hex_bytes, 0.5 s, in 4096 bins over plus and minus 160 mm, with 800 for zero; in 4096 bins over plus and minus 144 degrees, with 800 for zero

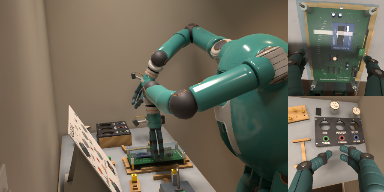R -63 427 2103, -49 86 13, -10 -20 97, 17, tips 0 -18 145, 12 17 147, -12 17 147. L 8 541 1753, -1 100 0, -15 -1 99, 126, tips 0 76 145, 12 -77 145, -12 -76 144. Base. Camera 600, -1 18 98, 100 7 0

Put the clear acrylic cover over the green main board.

800800800800800800DCA8008008008008008008008008007FE7F78378008008000BA80080080080080080080080D806800800800
